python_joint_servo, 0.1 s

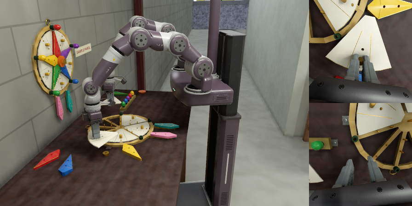R joints -11 41 21 84 1 34 15, 495 -98 96, 0 1 -100, 9 100 1, 36. L joints 12 45 22 70 0 42 8, 535 289 100, 1 1 -100, -33 94 0, 13. Torso joints 778. Base. Camera 359 1290 642, -8 -92 -37, -100 9 -2
right.servo_j([-0.197, 0.717, 0.364, 1.461, 0.026, 0.600, 0.265])
right.gripper.move(0.036)
left.servo_j([0.205, 0.794, 0.378, 1.229, -0.006, 0.732, 0.137])
left.gripper.move(0.013)
torso.move(0.778)
base.move(0.000, 0.000, 0.000)

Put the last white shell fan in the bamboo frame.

right.servo_j([-0.074, 0.716, 0.367, 1.458, 0.006, 0.598, 0.254])
left.servo_j([0.080, 0.781, 0.386, 1.244, 0.006, 0.724, 0.262])
left.gripper.move(0.009)
